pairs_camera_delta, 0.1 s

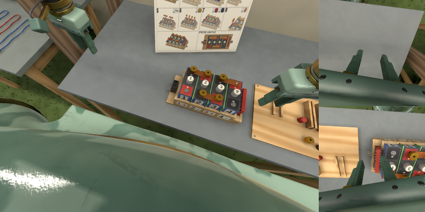R 326 -12 366, -1 37 93, -100 -6 1, 37. L -249 -204 433, 0 38 92, -89 -41 17, 42. Base. Head 19 68. Camera 497, 0 -38 -92

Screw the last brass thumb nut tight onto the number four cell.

R: position x=+57 y=+25 z=+4 rotation rx=-0.5 ry=-5.5 rz=-14.5 | L: position x=+0 y=+0 z=+0 rotation rx=+0.0 ry=-0.1 rz=+0.0 | base forward=+0 left=+0 turn_left=+0.0
